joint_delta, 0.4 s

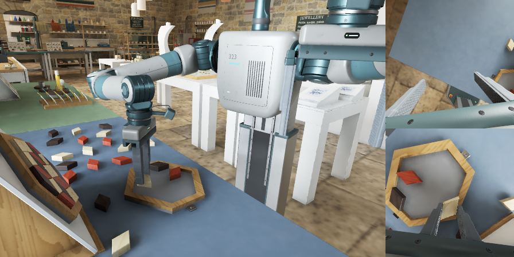R joints 75 26 -80 108 -102 98 -39, 548 -72 73, 0 0 -100, 87 50 0, 38. L joints 108 63 -83 112 -74 108 -105, 506 380 315, 0 0 -100, 40 -92 0, 128. Torso joints 729. Base. Camera 956 476 458, -71 -62 -33, -66 75 2

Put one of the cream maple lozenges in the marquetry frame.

R485522503503486498590497 L500500500500500500500500 B500500500
